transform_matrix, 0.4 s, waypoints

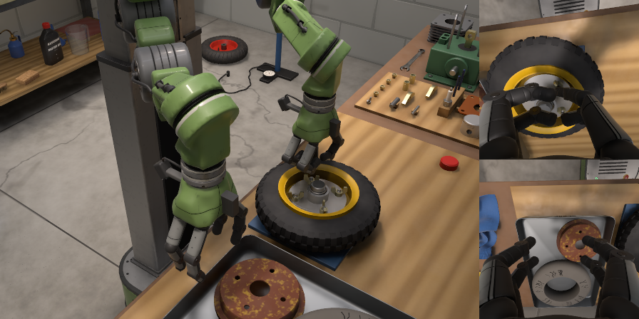R 425 -465 978, 0 1 -100, 1 100 1, 72, tips 19 -44 147, 18 44 147, -18 44 147, -18 -44 147. L 423 -124 913, 0 0 -100, 16 99 0, 0, tips 0 0 147, 18 -11 108, -18 -11 108, -18 11 108. Base. Camera 770 -876 1566, -45 65 -61, 82 57 0
right matrix: -1.000 0.008 0.001 0.425 0.008 1.000 0.008 -0.465 -0.001 0.008 -1.000 0.978; gripper: 0.072; thumb: 0.019 -0.044 0.147; index: 0.018 0.044 0.147; middle: -0.018 0.044 0.147; ring: -0.018 -0.044 0.147
left matrix: -0.988 0.155 0.000 0.423 0.155 0.988 0.002 -0.124 0.001 0.002 -1.000 0.913; gripper: 0.000; thumb: 0.000 0.000 0.147; index: 0.018 -0.011 0.108; middle: -0.018 -0.011 0.108; ring: -0.018 0.011 0.108
base: 0.000 0.000 0.000

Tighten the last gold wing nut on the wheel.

right matrix: -1.000 0.008 0.000 0.425 0.008 1.000 0.008 -0.466 0.000 0.008 -1.000 0.978; thumb: 0.019 -0.043 0.147; ring: -0.018 -0.043 0.147
left matrix: -0.879 -0.476 -0.003 0.429 -0.476 0.879 0.002 -0.115 0.002 0.004 -1.000 0.912; thumb: 0.000 -0.001 0.147; index: 0.018 -0.012 0.109; ring: -0.018 0.011 0.110
